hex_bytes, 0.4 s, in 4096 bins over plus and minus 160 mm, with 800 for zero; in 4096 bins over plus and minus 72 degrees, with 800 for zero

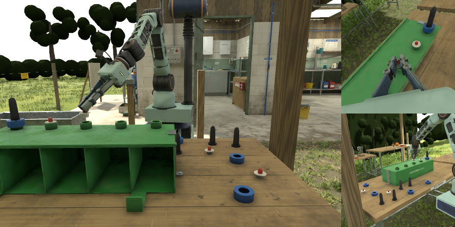R -285 128 742, -52 65 -56, -73 1 68, 12. Base. Camera 350, 0 21 98, 100 1 0

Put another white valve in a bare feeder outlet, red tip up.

7118068DD800800800F3C800800800
